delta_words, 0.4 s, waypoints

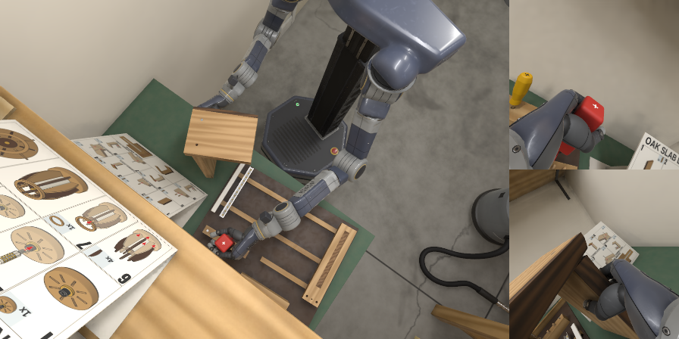R -165 1036 375, -9 32 -94, -100 -1 9, 22, tips 16 25 125, 21 62 125, 4 62 125, -12 61 122, -28 59 109. L -128 1015 24, -95 25 17, 19 4 98, 9, tips 20 -29 122, 20 -59 123, 4 -46 122, -13 -52 120, -27 -69 109. Base. Camera 2103, 0 97 24, 100 0 0

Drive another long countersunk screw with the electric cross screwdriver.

R near 1 tipright 1 close 15t507540483i499481493m500492497r500496499l500496499 L left 1 up 8 near 1 tipaway 0 close 9t501476492i500511497m500500500r500500500l501500500 B500500500
